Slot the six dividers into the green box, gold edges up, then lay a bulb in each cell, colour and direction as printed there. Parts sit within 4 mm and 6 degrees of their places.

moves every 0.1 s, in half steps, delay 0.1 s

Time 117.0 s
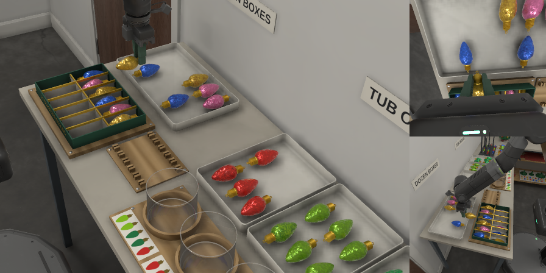C541 R459713581500600500555500416019e408587542

R371498472
R373498472
R378500474
R386502475
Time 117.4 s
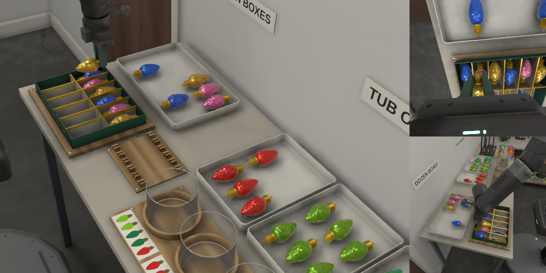C541 R428712575500600500555500416019e392577541

R400506477
R417510481
R442516487
R465520493
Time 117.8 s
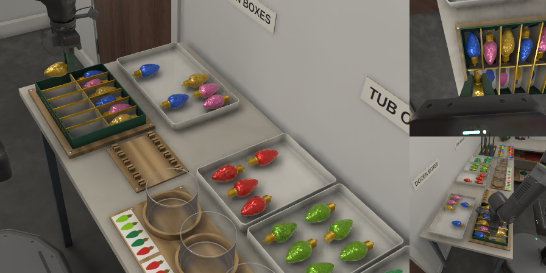C541 R408714571500600500555500416019e380572541

R483514496
R496504497
R499500496500502500500
hold
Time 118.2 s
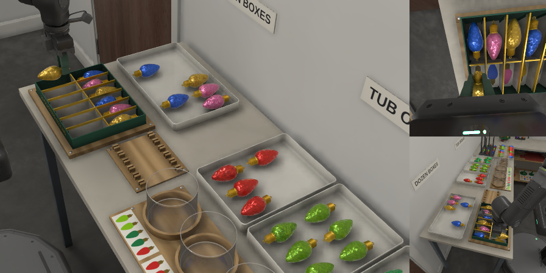C541 R405717570500600500554500416019e378573543

R500498498
R500500498
R502512498
R502526498
R500534500
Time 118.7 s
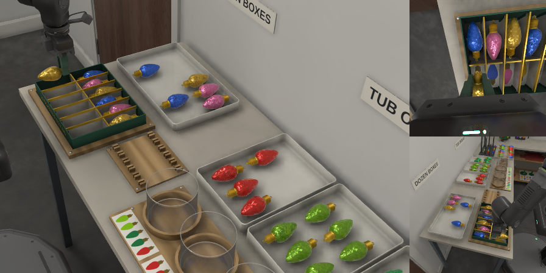C541 R405718570500600500554500416019e379574544

R500536500
R500534498
R500528498
R500522498
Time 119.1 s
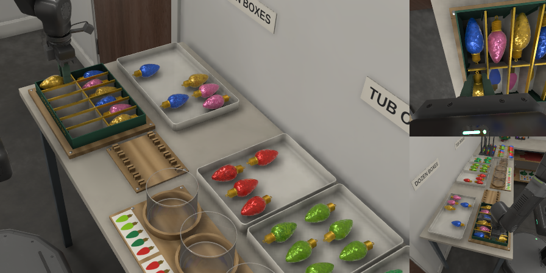C541 R405725570500600500554500416019e381580550

R500518498500498500503
hold
hold
hold
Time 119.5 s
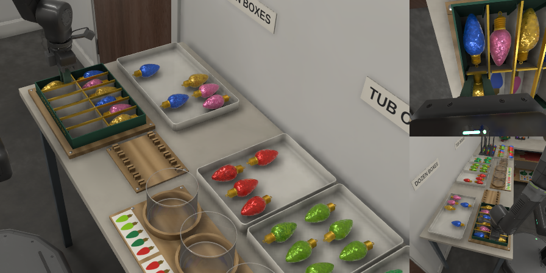C541 R405730570500600500554500416019e382583553

hold
hold
hold
hold
R500486498
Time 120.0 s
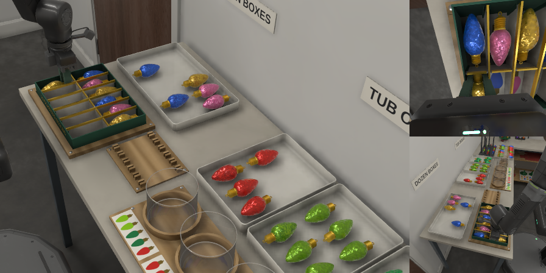C541 R405730570500600500555500416022e382583553

R500470498
R499452496
R504440497
R521440505
